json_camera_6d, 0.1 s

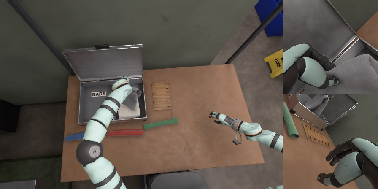R 413 141 940, -26 11 96, -71 -70 -11, 28, tips 13 19 104, 18 60 105, 3 59 105. L -84 -41 922, 0 41 91, 11 91 -41, 2, tips 6 -27 105, 18 -39 105, 2 -44 106. Base. Camera 1891, 0 -35 -94
{"right": {"position": [0.413, 0.141, 0.940], "rotation": [-0.657, 0.706, -0.264, -0.707, -0.698, -0.109], "gripper": 0.028, "thumb": [0.013, 0.019, 0.104], "index": [0.018, 0.060, 0.105], "middle": [0.003, 0.059, 0.105]}, "left": {"position": [-0.084, -0.041, 0.922], "rotation": [0.994, -0.098, 0.042, 0.107, 0.906, -0.409], "gripper": 0.002, "thumb": [0.006, -0.027, 0.105], "index": [0.018, -0.039, 0.105], "middle": [0.002, -0.044, 0.106]}, "base": [0.000, 0.000, 0.000]}

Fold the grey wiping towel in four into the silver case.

{"right": {"position": [0.413, 0.141, 0.940], "rotation": [-0.657, 0.707, -0.263, -0.708, -0.698, -0.109], "gripper": 0.028, "thumb": [0.012, 0.018, 0.104], "index": [0.018, 0.060, 0.105], "middle": [0.003, 0.059, 0.105]}, "left": {"position": [-0.083, -0.055, 0.910], "rotation": [0.992, -0.115, 0.046, 0.124, 0.914, -0.385], "gripper": 0.000, "thumb": [0.017, -0.064, 0.086], "index": [0.015, -0.019, 0.093], "middle": [0.005, -0.030, 0.099]}, "base": [0.000, 0.000, 0.000]}
